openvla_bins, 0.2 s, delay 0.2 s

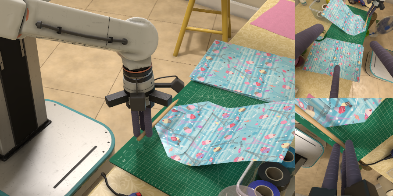R -10 78 1049, 6 81 58, 83 28 -48, 16. L 320 -319 1191, -23 94 -25, -96 -26 -11, 116. Camera 771, 4 -77 -64

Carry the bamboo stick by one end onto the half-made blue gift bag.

153 129 130 132 120 131 30 128 128 128 128 128 128 255
